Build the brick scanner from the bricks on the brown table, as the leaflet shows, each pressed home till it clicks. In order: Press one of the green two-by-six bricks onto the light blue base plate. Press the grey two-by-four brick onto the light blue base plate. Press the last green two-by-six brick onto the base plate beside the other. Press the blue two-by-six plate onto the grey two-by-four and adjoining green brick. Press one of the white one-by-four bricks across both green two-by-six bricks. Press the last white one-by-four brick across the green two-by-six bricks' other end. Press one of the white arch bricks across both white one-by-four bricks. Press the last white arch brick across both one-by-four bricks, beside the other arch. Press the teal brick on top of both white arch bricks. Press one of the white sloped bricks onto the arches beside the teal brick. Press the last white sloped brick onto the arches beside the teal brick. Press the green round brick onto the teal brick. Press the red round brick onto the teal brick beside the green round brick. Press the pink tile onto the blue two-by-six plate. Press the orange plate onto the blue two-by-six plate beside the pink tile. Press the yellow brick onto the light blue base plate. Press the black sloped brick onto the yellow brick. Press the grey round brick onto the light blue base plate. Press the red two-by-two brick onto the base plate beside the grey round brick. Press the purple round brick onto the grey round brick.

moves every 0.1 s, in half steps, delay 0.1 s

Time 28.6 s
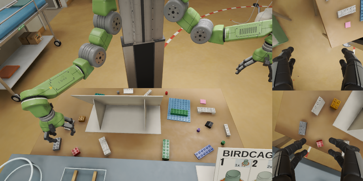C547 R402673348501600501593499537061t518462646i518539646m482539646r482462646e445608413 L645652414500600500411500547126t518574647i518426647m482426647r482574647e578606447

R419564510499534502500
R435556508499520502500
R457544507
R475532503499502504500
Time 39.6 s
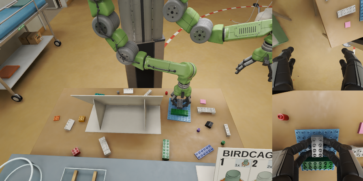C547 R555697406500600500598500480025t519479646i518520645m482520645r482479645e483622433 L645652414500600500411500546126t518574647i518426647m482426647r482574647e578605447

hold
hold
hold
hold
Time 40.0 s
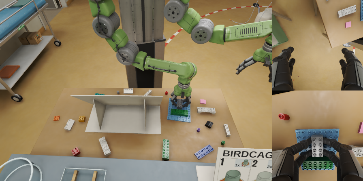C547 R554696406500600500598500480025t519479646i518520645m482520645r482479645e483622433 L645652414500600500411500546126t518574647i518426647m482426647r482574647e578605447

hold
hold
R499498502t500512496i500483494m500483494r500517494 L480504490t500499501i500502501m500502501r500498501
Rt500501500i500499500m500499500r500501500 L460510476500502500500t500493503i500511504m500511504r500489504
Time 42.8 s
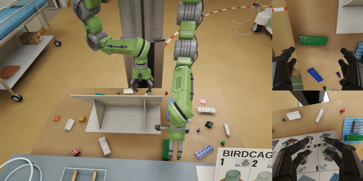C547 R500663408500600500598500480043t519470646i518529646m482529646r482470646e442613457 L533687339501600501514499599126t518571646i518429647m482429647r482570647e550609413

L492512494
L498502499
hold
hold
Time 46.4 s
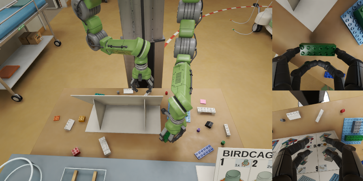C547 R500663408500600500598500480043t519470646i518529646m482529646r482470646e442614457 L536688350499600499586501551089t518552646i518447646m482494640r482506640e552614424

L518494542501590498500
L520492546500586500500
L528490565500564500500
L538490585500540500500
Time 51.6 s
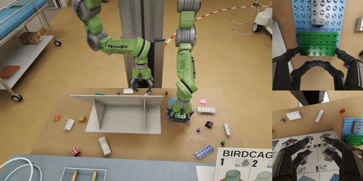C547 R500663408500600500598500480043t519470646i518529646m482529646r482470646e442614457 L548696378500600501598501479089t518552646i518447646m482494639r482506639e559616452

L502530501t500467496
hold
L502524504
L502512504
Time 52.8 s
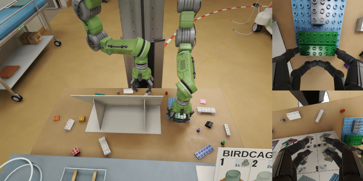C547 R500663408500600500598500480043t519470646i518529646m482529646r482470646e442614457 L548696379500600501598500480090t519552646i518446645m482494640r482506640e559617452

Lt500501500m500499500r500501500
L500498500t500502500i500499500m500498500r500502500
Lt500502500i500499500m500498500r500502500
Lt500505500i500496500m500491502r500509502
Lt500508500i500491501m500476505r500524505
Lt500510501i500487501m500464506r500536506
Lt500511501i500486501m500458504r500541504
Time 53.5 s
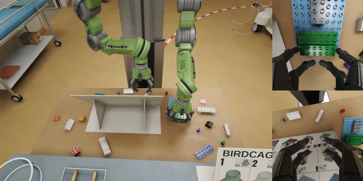C547 R500663408500600500598500480043t519470646i518529646m482529646r482470646e442614457 L548696378500600500598500480104t519559646i518440646m482483642r482517642e559617453

L499496502t500511501m500462502r500536502
L499490502500502500500t500507500m500474501r500530500
L500474503500506500500m500483499
L502464504500512500500t500501500r500509499
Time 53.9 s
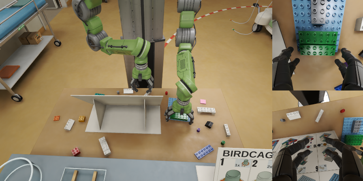C547 R500663408500600500598500480043t519470646i518529646m482529646r482470646e442614457 L548695378500600500598500479126t519573647i518425646m482435648r482565648e559616453

L500468503500534500500m500496499
L500480503500560500500
L499486504500580500500
L501488506500588500500
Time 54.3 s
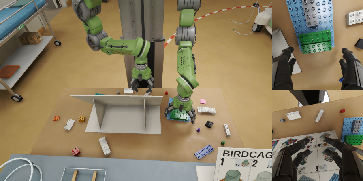C547 R500663408500600500598500480043t519470646i518529646m482529646r482470646e442614457 L548689379500600500590500456126t519574647i518425647m482427647r482574647e559615454

L501490508500592500500
L503492510500592500500
L501494511500590500500i500501500
L501494511500588500500
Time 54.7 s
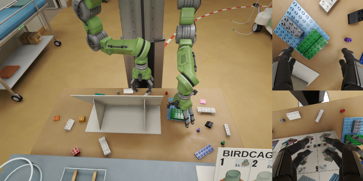C547 R500663408500600500598500480043t519470646i518529646m482529646r482470646e442614457 L548687380500600500545500411126t519574647i518425647m482427647r482574647e560613456

L501498511500578500500
L503502510500564500500
Re500502500 L501510508500542500500e500488503
L499516507500524500500
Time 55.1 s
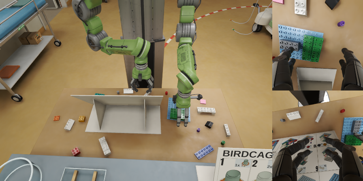C547 R500663408500600500598500480043t519470646i518529646m482529646r482470646e442614457 L549687382500600500491500400126t519574647i518427647m482427647r482574647e560612457

L500512503500510500500
L500504503
hold
hold
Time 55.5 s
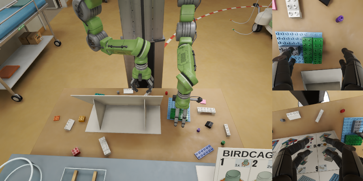C547 R500663408500600500598500480043t519470646i518529646m482529646r482470646e442614457 L549689383500600501480501402126t519574647i518427647m482427647r482574647e560611457

Lt500500498i500500499m500501499r500500499
Lt500498500i500507502m500508502r500493502
Lt500478506i500514504m500514504r500486504
Li500514504m500514504r500486504
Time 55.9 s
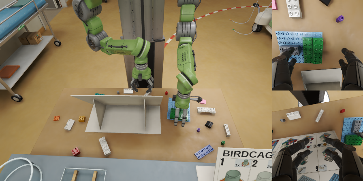C547 R500663408500600500598500480043t519470646i518529646m482529646r482470646e442614457 L549689383500600500480500402126t519572647i518430647m482431647r482570647e560611457

Lt500478505i500514503m500514503r500486503
Lt500478502i500514502m500514502r500486502
Lt500477501i500514502m500514502r500486502
Lt500478499i500514501m500514501r500486501
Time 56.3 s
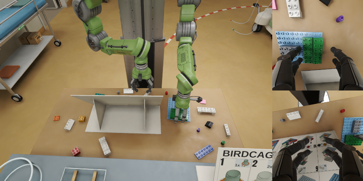C547 R500663408500600500598500480043t519470646i518529646m482529646r482470646e442614457 L549689383500600501480500402076t519540654i518448651m482449651r482552651e560611457

Lt500479497i500514500m500514500r500486500
Lt500484497i500514500m500514500r500486500
Lt500487495i500514499m500514499r500486499
Lt500491495i500514498m500514498r500486498
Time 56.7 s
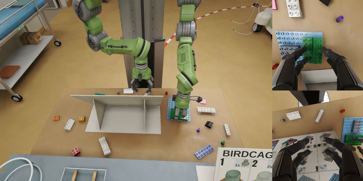C547 R500663408500600500598500480043t519470646i518529646m482529646r482470646e442614457 L549689383500600501480500402034t519515651i518465652m482466652r482535652e560611457

L500500500i500514498m500514498r500486498
L500506500t500498499i500514497m500514497r500486497
L502512501i500513497m500513497r500487497
L502512501i500512497m500511497r500488497
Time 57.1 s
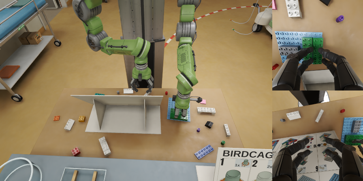C547 R500663408500600500598500480043t519470646i518529646m482529646r482470646e442614457 L549690383500600501480501402010t519508647i518482649m482483649r482518649e560611457

L500512500
L500514500
L500518503i500502499m500502499
L500524503i500501500
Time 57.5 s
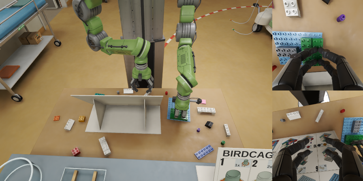C547 R500663408500600500598500480043t519470646i518529646m482529646r482470646e442614457 L549692383500600500480500402000t519508647i518493646m482493646r482508647e560611457

L502530504i500499501m500499502
L502534507i500497502m500498502r500502501
L503540510t500503502i500496503m500497503r500504503
Lt499505503i500495503m500496503r500506504
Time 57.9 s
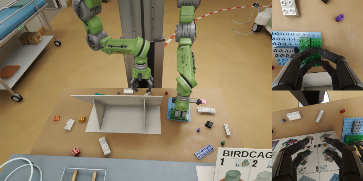C547 R500663409500600500598500480043t519470646i518529646m482529646r482470646e442614457 L549692382500600499480499402000t519506645i518494645m482494645r482506645e560612456

hold
L505522514t500499499i500496501m500497502r500505503
L503506515i500494503m500495503r500507504
L503504512i500491503m500496502r500507504
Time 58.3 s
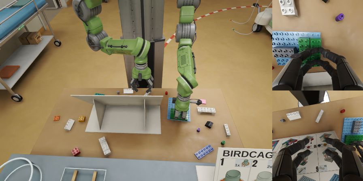C547 R500663409500600500598500480043t519470646i518529646m482529646r482470646e442614457 L549692382499600500480499402000t518510647i518495645m482494646r482506645e560612456

Li500488504m500497501r500506503
L503506510i500487504m500496502r500506503
Li500487504m500495502
hold
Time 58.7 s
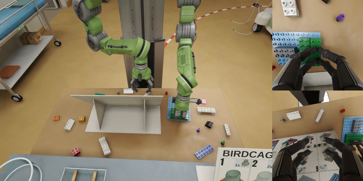C547 R500663408500600500598500480043t519470646i518529646m482529646r482470646e442614457 L549692382500600500480500402001t518509647i518491647m482492647r482510648e560612457

Li500502500m500500499r500496498
L501510506i500504499
L501514506i500506499m500501499
L502518504i500503500m500499501
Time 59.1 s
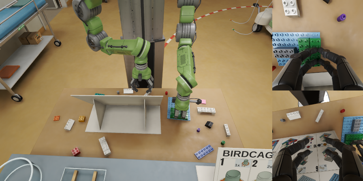C547 R500663408500600500598500480043t519470646i518529646m482529646r482470646e442614457 L549693383500600500480500402000t518509647i518494646m482494645r482509647e560612457

L502524504i500500501m500497503
L502532504i500497502r500498500
L503540505i500497501r500500501
L502544507i500495501
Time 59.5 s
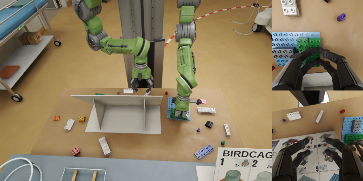C547 R500663409500600499598500480043t519470646i518529646m482529646r482470646e442614457 L549693382499600500481500402000t518509647i518494646m482494645r482508646e560612456

Li500493502m500497503
L502542504i500492503m500498503
L503540502i500494503m500501502
L505540504i500497503m500504501r500504503
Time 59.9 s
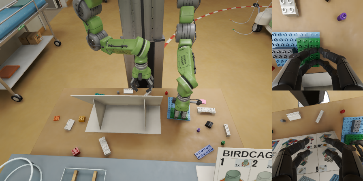C547 R500663409500600500598500480043t519470646i518529646m482529646r482470646e442614457 L549693382498600500480500402001t518509647i518491645m482492645r482506646e560612455

L508540506
L505540509
L503540512i500502502m500501502r500503501
L500540510i500503501m500503501r500505502
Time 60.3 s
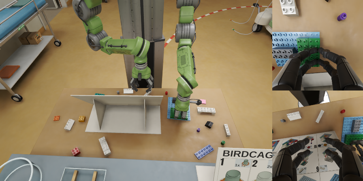C547 R500663409500600499598500480043t519470646i518529646m482529646r482470646e442614457 L549693383499600500480500402000t518509647i518492645m482493645r482507646e560612455

L498540506i500504501m500505501r500506502
L499540502m500505501r500505503
L501540498m500506500r500504503
L501526498t500499500r500502502
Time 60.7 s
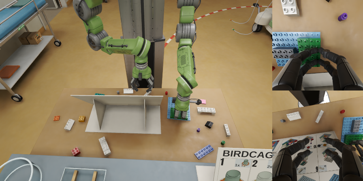C547 R500663409500600499598500480043t519470646i518529646m482529646r482470646e442614457 L549693383499600500481500402000t518509647i518494645m482494645r482508646e560612455

L502506501
L502498501i500497501m500497502r500499501
L502498501i500494501m500493502
Li500492501m500491503r500497500
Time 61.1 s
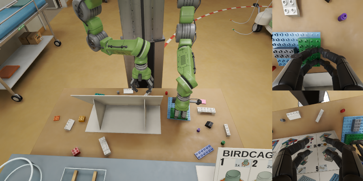C547 R500663408500600500598500480043t519470646i518529646m482529646r482470646e442615457 L549693383500600501480501402000t518508647i518493647m482494646r482509647e560612456

Li500496500m500491502r500499499
Li500499500
Li500502500m500496501
L499500502t500505500i500499500m500499499r500506500
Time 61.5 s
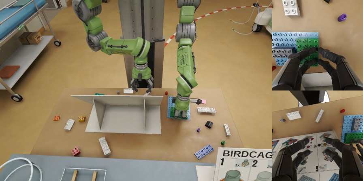C547 R500663408500600500598500480043t519470646i518529646m482529646r482470646e442614457 L549693383500600500480500402003t518508647i518489647m482488647r482507646e560612457

L500494500t500507500i500496500m500497499r500508501
L500488500m500496499r500507500
L500484500m500498500
L500488503
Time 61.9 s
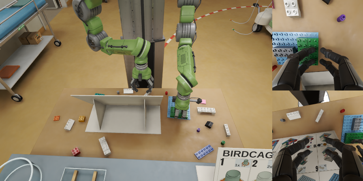C547 R500663408500600500598500480043t519470646i518529646m482529646r482470646e442614457 L549691383500600500480500402013t518514647i518486647m482485646r482514647e560612457

L502492501
L500498500
hold
hold
hold
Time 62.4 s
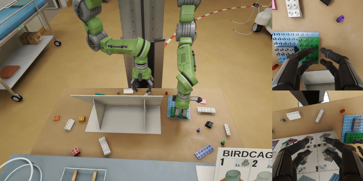C547 R500663408500600500598500480043t519470646i518529646m482529646r482470646e442614457 L549690383500600501480500402014t518515647i518485647m482485647r482515646e560611457

L501498508t500498500i500503499m500502500r500499500
L502498517500498500500t500495500i500505499m500505500r500496500
L504498518i500505500
L503500515500498500500i500503500r500496500
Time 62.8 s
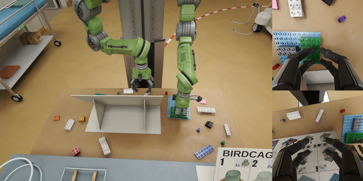C547 R500663408500600500598500480043t519470646i518529646m482529646r482470646e442614457 L549689385500600501481500402007t518511647i518488646m482488647r482513646e560611459

L503502510t500496498i500506498m500506498r500495498
L501504506t500500499i500501500m500501500r500498500
L499506502t500501500
L500508500i500498501m500498501r500501501
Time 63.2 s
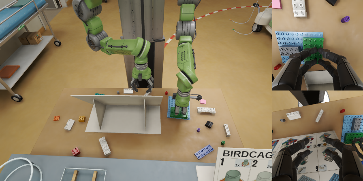C547 R500663408500600500598500480043t519470646i518529646m482529646r482470646e442614457 L550690387500600500482500402001t518509646i518492646m482492646r482509646e560611461

L500508500
L500508500
L500510500
L500512500
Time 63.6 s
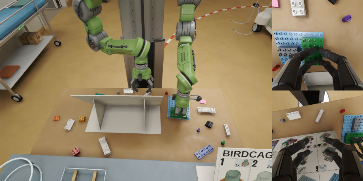C547 R500663408500600500598500480043t519470646i518529646m482529646r482470646e442614457 L549692387500600501482501402004t518510646i518490647m482490647r482510646e560611460

L502514501
L500520503
L500524503
L500530503
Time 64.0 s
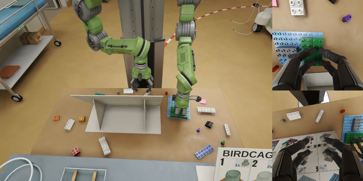C547 R500663409500600500598500480043t519470646i518529646m482529646r482470646e442614457 L549692386500600500482500402004t518510646i518491646m482490646r482510646e560612460

L502534504t500498499i500502499m500502499r500497499
L502538504t500495498i500507498m500507498r500493498
L502538504t500494498i500508498m500508498r500492498
Lt500495498i500507498m500507498r500494500
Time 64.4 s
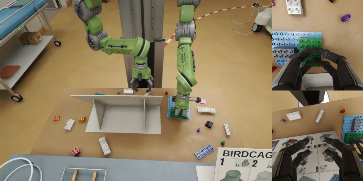C547 R500663409500600500598500480043t519470646i518529646m482529646r482470646e442614457 L549693385499600499482499402000t518507645i518494644m482493644r482504641e560612459

Li500506498r500496501
Lt500496498i500507497m500508497r500495500
L503530515502500497500t500495498i500509497m500509497r500494500
Lt500494497i500510496m500511496r500493499
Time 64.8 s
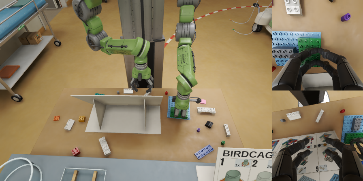C547 R500663409500600500598500480043t519470646i518529646m482529646r482470646e442614457 L549693385499600499482499402000t518507645i518494644m482493644r482504641e560612459

hold
L503528515i500509496m500510497
L503514515
L505498514
L503496510m500510496
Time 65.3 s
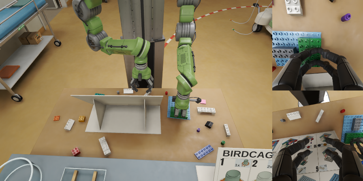C547 R500663409500600500598500480043t519470646i518529646m482529646r482470646e442614457 L549693385499600499482499402000t518507645i518495644m482494644r482504642e560612460

Lt500494498m500509496
L500500503t500495498i500507497m500508496r500494498
Lt500503502i500495503m500497502r500505503
Lt500506502i500492503m500494502r500508503
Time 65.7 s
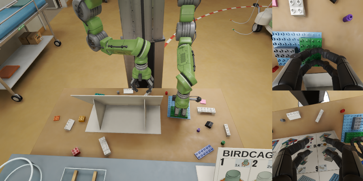C547 R500663408500600500598500480043t519470646i518529646m482529646r482470646e442614457 L549693386500600500482500402000t518507645i518495644m482493645r482505644e560612460

L500494500t500511501i500487501m500488501r500513502
L500490500t500513500i500484500m500483501r500518502
L500482500t500510500i500486500m500485500r500514501
L500476500i500493500m500493500r500507500
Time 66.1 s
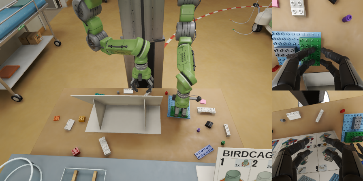C547 R500663408500600500598500480043t519470646i518529646m482529646r482470646e442614457 L549692386500600500482500402018t518518647i518483646m482483646r482517646e560612460

L500472500m500499500
L500474503
L500492503i500501500r500499500
L500510500
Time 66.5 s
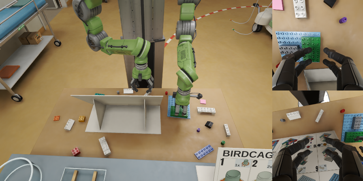C547 R500663408500600500598500480043t519470646i518529646m482529646r482470646e442614457 L549686387500600500482500402031t518523647i518476646m482477646r482524646e560610461

L500514500
hold
hold
hold
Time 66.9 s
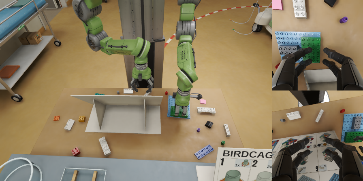C547 R500663408500600500598500480043t519470646i518529646m482529646r482470646e442614457 L550688386500600500482500402030t518523647i518477646m482477646r482523646e560611461

Lt500502501i500497501m500498501r500503501
Lt500515504i500485504m500485504r500515504
Lt500529504i500467504m500469504r500533504
Lt500540500i500459500m500461500r500542500
Lt500533496i500465496m500464496r500536496
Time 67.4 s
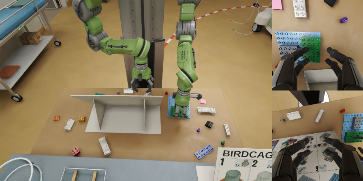C547 R500663408500600500598500480043t519470646i518529646m482529646r482470646e442614457 L550688387500600500482500402061t518539651i518462650m482462651r482538650e560611461

Li500479496
Lt500511497
hold
hold
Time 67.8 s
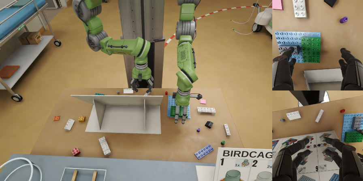C547 R500663408500600500598500480043t519470646i518529646m482529646r482470646e442614457 L550688386500600500482500402126t518572647i518427647m482427647r482573647e560611461

Lt500499500
Lt500490500i500506500m500505500r500495500
Lt500487500i500511500m500511500r500489500
Lt500488500i500511500m500511500r500488500
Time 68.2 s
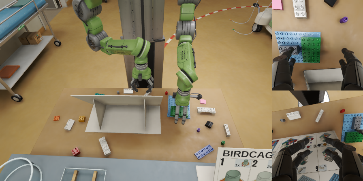C547 R500663408500600500598500480043t519470646i518529646m482529646r482470646e442614457 L550688386500600500482500402126t518572647i518428647m482428647r482572647e560611461

Lt500492500i500510500m500511500r500489500
Lt500494500i500510500m500511500r500489500
Lt500495500i500510500m500511500r500489500
Lt500495500i500510500m500511500r500489500
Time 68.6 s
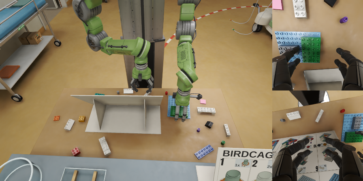C547 R500663408500600500598500480043t519470646i518529646m482529646r482470646e442614457 L550688386500600500482500402100t518558647i518442647m482443647r482557647e560611461

Lt500494500i500511500m500511498r500489498
Lt500493500i500511495m500511493r500489493
Lt500492500i500511491m500512488r500488488
Lt500491497i500512485m500512486r500488486
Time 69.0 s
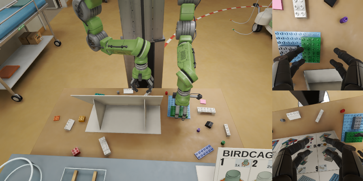C547 R500663408500600500598500480043t519470646i518529646m482529646r482470646e442614457 L550688386500600500482500402078t518550647i518456646m482458644r482542644e560611461

Lt500491493i500511488m500509490r500491490
Lt500491490i500503493m500503495r500497495
Lt500490488i500503498m500502499r500498499
Lt500490494i500501499m500504499r500497499
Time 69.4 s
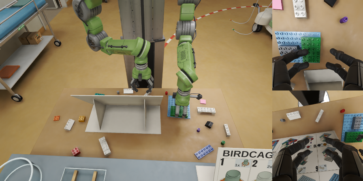C547 R500663408500600500598500480043t519470646i518529646m482529646r482470646e442614457 L550688386500600500482500402052t518538640i518470631m482470631r482530631e560611461

Lt500494502i500509497m500511497r500489497
Lt500504502i500501500m500499500r500500501
Lt500500496m500497501r500502501
Lt500498494r500505501
